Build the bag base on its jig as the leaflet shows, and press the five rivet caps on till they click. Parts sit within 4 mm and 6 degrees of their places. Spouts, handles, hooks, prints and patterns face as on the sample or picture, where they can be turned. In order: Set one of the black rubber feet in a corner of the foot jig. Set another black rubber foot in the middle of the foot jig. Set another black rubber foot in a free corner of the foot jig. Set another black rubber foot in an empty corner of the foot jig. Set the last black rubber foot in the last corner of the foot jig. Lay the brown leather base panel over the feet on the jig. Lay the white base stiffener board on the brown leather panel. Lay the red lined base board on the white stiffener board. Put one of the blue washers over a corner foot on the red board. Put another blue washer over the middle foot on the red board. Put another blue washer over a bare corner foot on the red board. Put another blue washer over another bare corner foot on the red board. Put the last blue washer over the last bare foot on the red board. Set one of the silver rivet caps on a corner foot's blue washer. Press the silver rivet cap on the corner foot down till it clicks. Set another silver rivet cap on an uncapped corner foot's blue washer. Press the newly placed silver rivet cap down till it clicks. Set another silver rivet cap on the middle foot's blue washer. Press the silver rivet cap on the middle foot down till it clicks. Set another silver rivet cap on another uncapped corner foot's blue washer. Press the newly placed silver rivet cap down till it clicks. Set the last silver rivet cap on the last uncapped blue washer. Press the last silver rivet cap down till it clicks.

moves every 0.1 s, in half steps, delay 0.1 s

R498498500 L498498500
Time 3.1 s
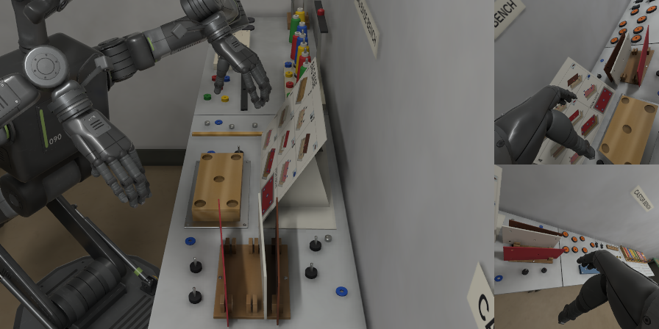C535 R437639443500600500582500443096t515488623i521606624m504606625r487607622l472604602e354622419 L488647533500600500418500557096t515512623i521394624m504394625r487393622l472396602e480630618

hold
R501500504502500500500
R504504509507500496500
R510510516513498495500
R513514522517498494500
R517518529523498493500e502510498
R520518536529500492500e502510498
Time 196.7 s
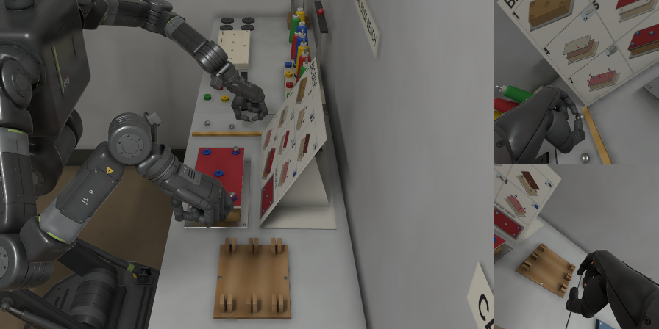C535 R472663442500600500600500496015t518526607i517568608m506543574r490540566l479539560e392665421 L494700590500600500400500503003t518467607i518442609m507457566r490459559l479460554e424643657

L463462379e564524428
L463462381e566520420
L463462381m500499498r499499498l500499499e566518410
L463462381e561518398
L463462381e558514391
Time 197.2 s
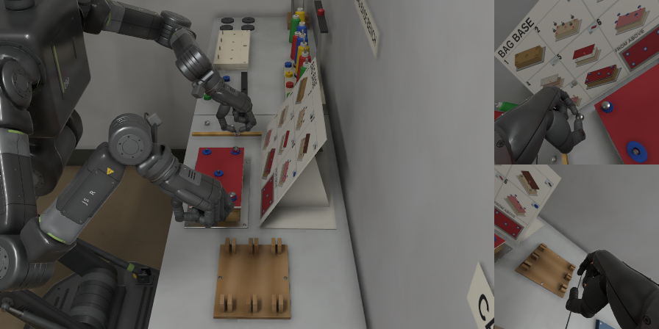C535 R472663442500600500600500496015t518526607i517568608m506543574r490540566l479539560e392665421 L484689557500600500400500503004t518467607i518442608m507455563r490458556l478458551e443650632

L463462381e552508382
L464472385e541508382
L466490395e527508390
L474512422
L485526458
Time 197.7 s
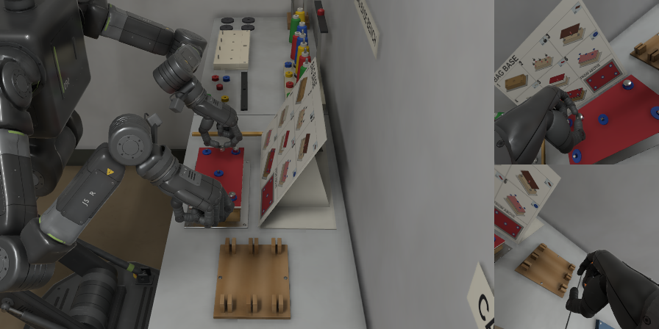C535 R472663442500600500600500496015t518526607i517568608m506543574r490540566l479539560e392665421 L476683530500600500400500503004t518467607i518442608m507455563r489458556l478458551e451652609

L493528489
L498516500
hold
hold
hold
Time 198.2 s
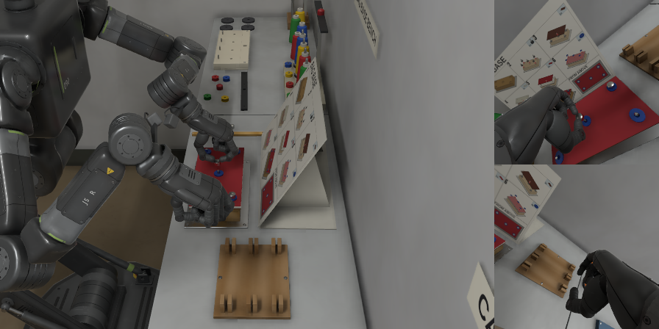C535 R472663442500600500600500496015t518526607i517568608m506543574r490540566l479539560e392665421 L474688525500600500400500503004t518467607i518442608m507455563r489458556l478458551e451655604

hold
hold
L499498504
hold
hold
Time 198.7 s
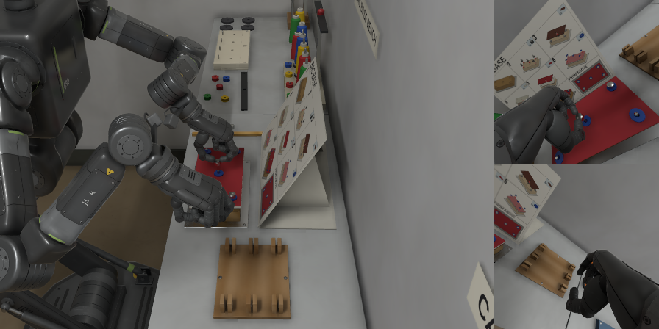C535 R472663442500600500600500496015t518526607i517568608m506543574r490540566l479539560e392665421 L474688525500600500400500503004t518467607i518442608m507455563r489458556l478458551e451655604

L498498502t499494496r500499500
hold
hold
L499512504
L501524506
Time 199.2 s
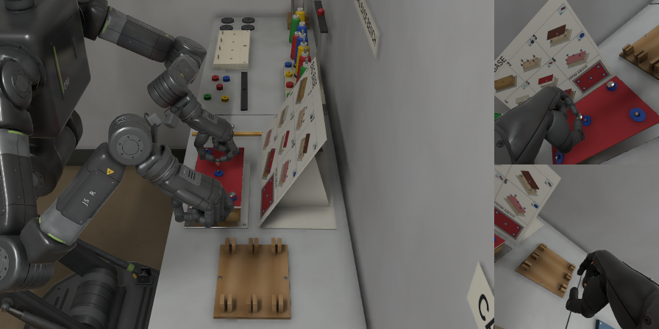C535 R472663442500600500600500496015t518526607i517568608m506543574r490540566l479539560e392665421 L474688525500600500400500503004t517467607i518442609m507455563r490457556l478458551e451655604

L501528504
L501522504
L500518502
L498514502
L498508502
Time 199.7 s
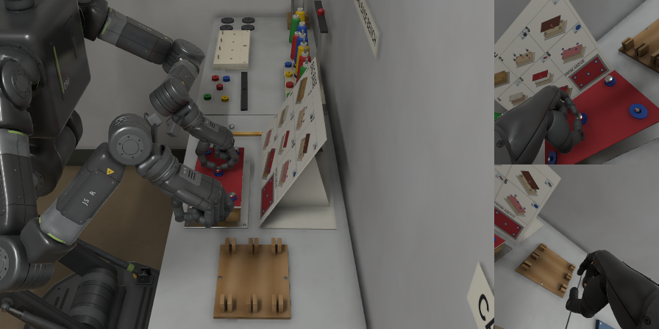C535 R472663442500600500600500496015t518526607i517568608m506543574r490540566l479539560e392665421 L474694525500600500400500503004t517467607i518442609m507455563r490457556l478458551e449657605

hold
hold
Lt500498499i501504498
L500502502t500500501i500501500
Lt500501500i500499500
L498498502t500502500i500498500
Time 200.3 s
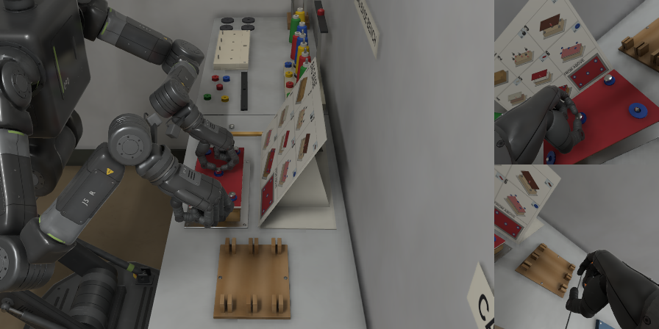C535 R472663442500600500600500496015t518526607i517568608m506543574r490540566l479539560e392665421 L474695525500600500400500503004t517467606i518441609m507455563r490457556l478458551e448658606

L498486502t500503500i500497500
L502474502t500504500i500497500
L516478500t500505501i499494500m500501504r500502503l501502502
L531492499t500502500i499495499m500502507r500503504l500501503e510484498
L538502498m500501508r500502507l501502505
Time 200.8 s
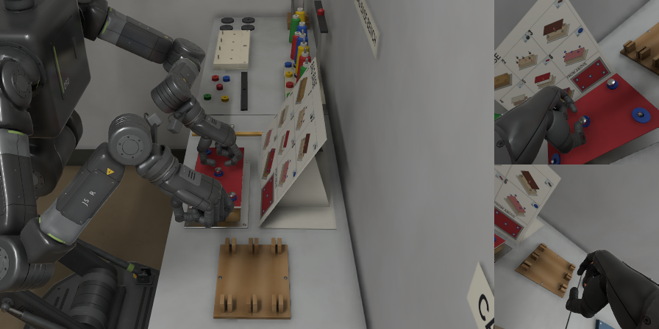C535 R472663442500600500600500496015t518526607i517568608m506543574r490540566l479539560e392665421 L476692525500600500400500503012t517472607i518436609m507456565r490458558l478459552e449656605

L538504498t501500500m500500506l500501504
L523512501m500500505r500500504
L507522503l500500502
L499530504r500500502
L497532507r500500502l501500502
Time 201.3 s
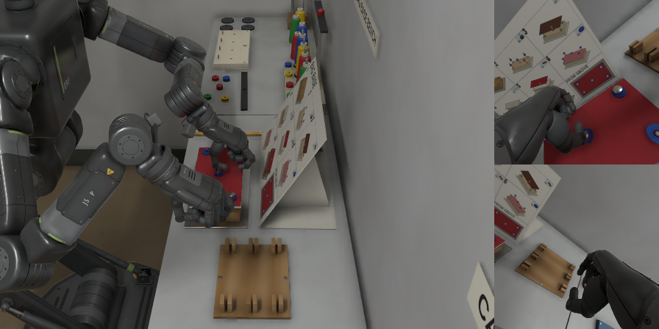C535 R472663442500600500600500496015t518526607i517568608m506543574r490540566l479539560e392665421 L483695525500600499400500504011t517471605i517433608m507457574r490460565l478460558e450655605

L496538509
L498542509
Lt501503504
Lt501504505
L502540510504500499500t501504506
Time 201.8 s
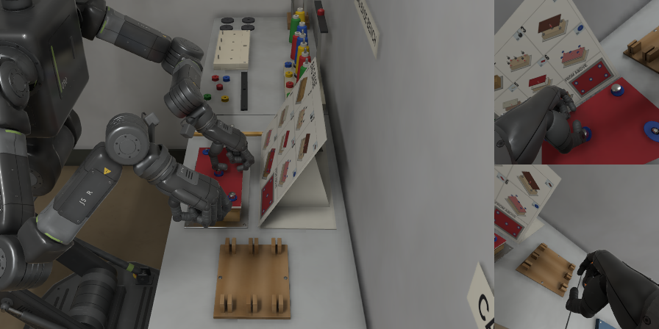C535 R471663442500600500600500496015t518526607i517568608m506543574r490540566l479539560e392665421 L482695525499600498400499504010t517470603i517433608m507457574r490460566l479460559e449656605

Lt501505506
Lt501505507
L500524508t500502504i500501500
L501498504t501499502i501504498m500500499r500500499l500500499
L494486501t500495500i501507497m500500497r500500497l500500497e505492497
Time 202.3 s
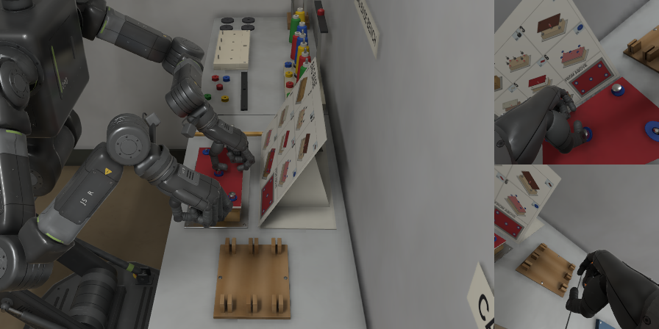C535 R471663442500600500600500496015t518526607i517568608m506543574r490540566l479539560e392665421 L482695525498600499400498504010t518470604i517434608m507457574r490460566l479460559e450656605

L482484500t500493499i501508497e504494499
L466486502t500502502i500498502m499500502r500500501l500500501
L456492504t500504502m499500502l500500502
L462500502i499495502m500500502
L478514503t500502500l501500501
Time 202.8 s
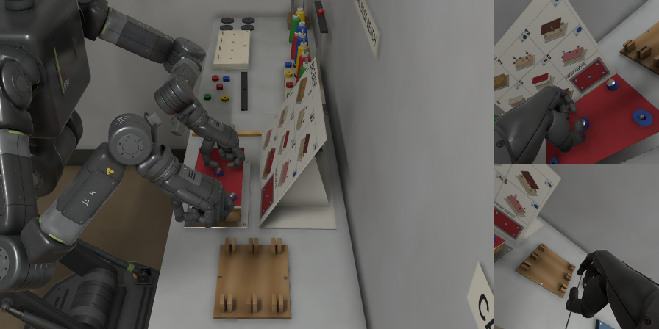C535 R472663442500600500600500496015t518526607i517568608m506543574r490540566l479539560e392665421 L476693525500600500400500504008t518469606i518436608m506457574r490460566l478460559e450656605

L492518502
hold
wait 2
Lt500498500i500503500
Lt500495500i501505500
hold
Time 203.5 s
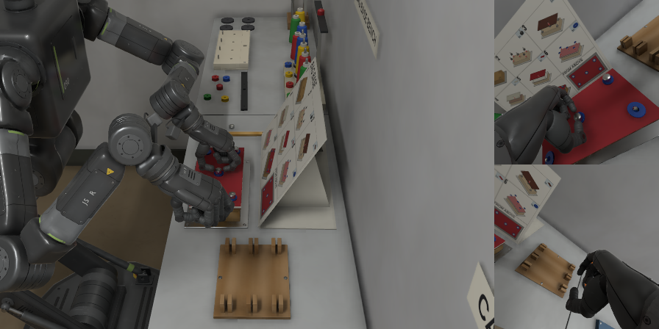C535 R472663442500600500600500496015t518526607i517568608m506543574r490540566l479539560e392665421 L474696525500600500400500504008t518470606i518437608m507457574r490460566l479461559e448658605

Li501505500
Lt500503500i500505500
Lt500501499i500502499
Lt500498498i500502498m500499498r500500498l500500498
Lm500500497r500500497
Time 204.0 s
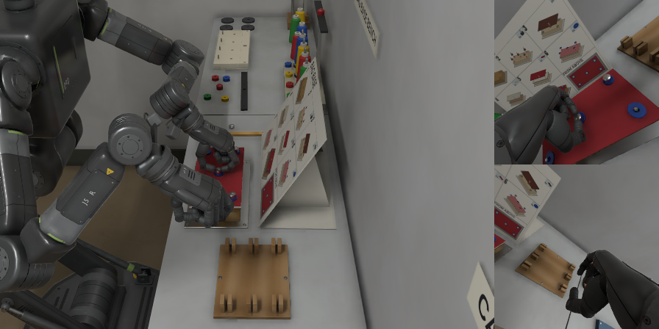C535 R472663442500600500600500496015t518526607i517568608m506543574r490540566l479539560e392665421 L474695525500600500400500504005t518469606i518441608m507457574r490460566l479461559e448658605

Lt501496499i501504498m500500497l500500497
L498494502m500500497r500500497
L498488502t500497499m500500497l500499498
Lr500499498l500499498
Lt500496498i501505498m500500498r500499498
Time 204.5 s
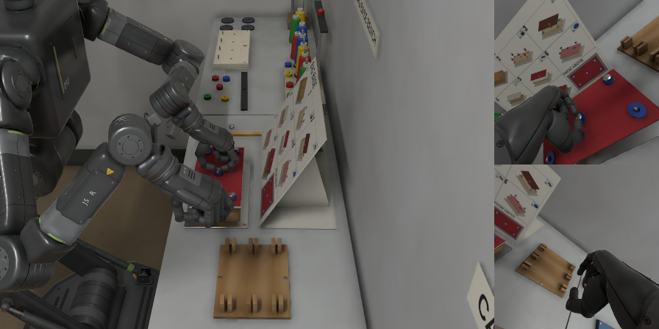C535 R472663442500600500600500496015t518526607i517568608m506543574r490540566l479539560e392665421 L474695525500600500400500504003t518467606i519441608m507456569r490460562l479460556e449658605

hold
Lt500494497i501506497m500499498r500499498l500500498
Lt500493497i501507497m500500497r500499497l500499498
L498494500
L498492500m500499497r500499498l500499498
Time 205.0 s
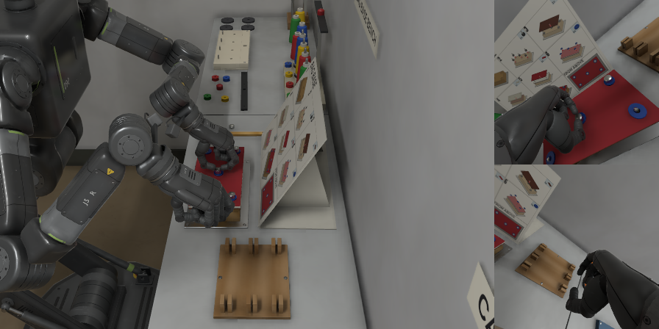C535 R472663442500600500600500496015t518526607i517568608m506543574r490540566l479539560e392665421 L474694525500600500400500504003t518467607i519442608m507456566r490458559l478459553e449657605

L498492500
hold
L498494502
hold
hold
